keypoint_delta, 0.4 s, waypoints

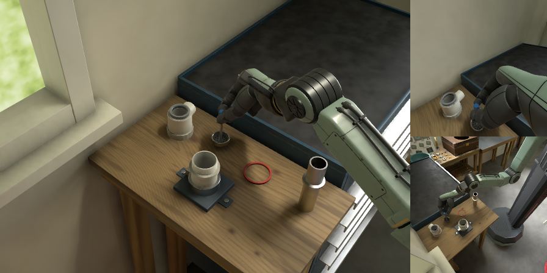R 50 627 695, -59 80 11, 17 -1 99, 0, tips 19 42 148, 22 70 150, 8 53 77, -13 50 69. Camera 723, 1 71 71, 100 -2 0

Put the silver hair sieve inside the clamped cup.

R489435464501500504502500504t502509497i501491497m500501499r499502499
